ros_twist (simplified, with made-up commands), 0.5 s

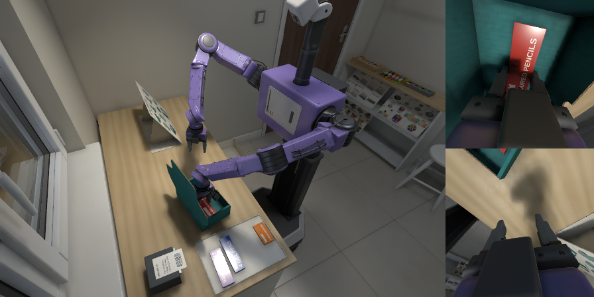R 442 -218 902, 0 0 -100, 81 -59 0, 64. L 527 -7 757, 0 0 -100, -100 -6 0, 48. Base. Camera 812 597 1746, -39 -61 -69, -85 52 2

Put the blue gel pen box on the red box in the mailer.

right_twist: {linear: {x: 0.000, y: 0.000, z: 0.000}, angular: {x: 0.00, y: 0.00, z: 0.00}}
right_gripper: {position: 0.064}
left_twist: {linear: {x: 0.001, y: 0.001, z: 0.056}, angular: {x: 0.00, y: 0.00, z: 0.00}}
left_gripper: {position: 0.064}
cmd_vel: {linear: {x: 0.000, y: 0.000}, angular: {z: 0.000}}
